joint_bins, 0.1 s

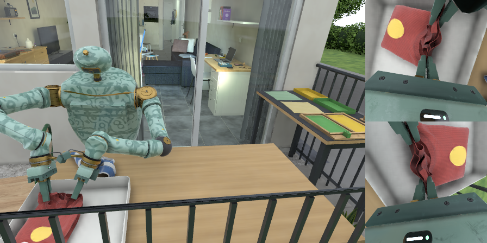R joints 116 28 -106 97 -123 72 -39, 625 -78 842, 39 16 -91, 92 4 40, 7. L joints 77 21 -57 98 84 -98 6, 615 18 843, 38 -39 -84, -93 -14 -35, 5. Torso joints 176. Base. Camera 1263 360 1461, -90 6 -43, 5 100 4

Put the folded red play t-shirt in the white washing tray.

127 128 127 128 129 128 127 18 127 129 128 128 130 129 127 0 128 128 128 128
